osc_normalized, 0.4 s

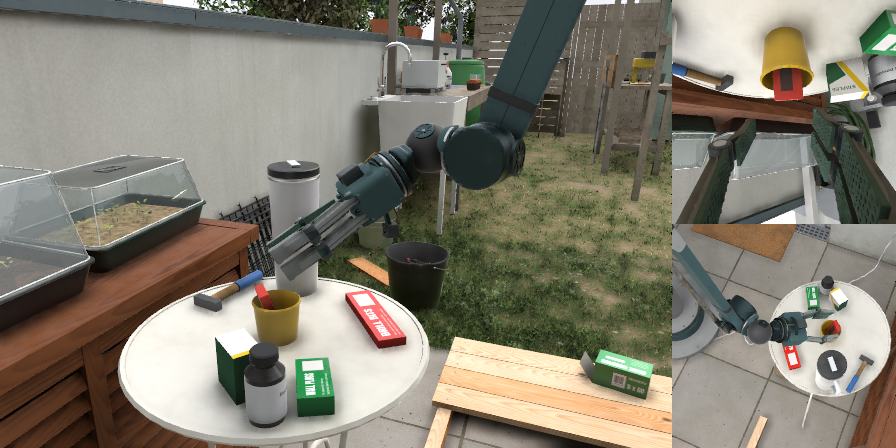R -5 -926 813, 55 -65 -52, 79 61 7, 79. Camera 711 -543 1118, -88 -36 -31, -38 93 0

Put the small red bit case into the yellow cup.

[-0.092, 0.098, 0.282, 0.263, 0.248, -0.152, -0.16]
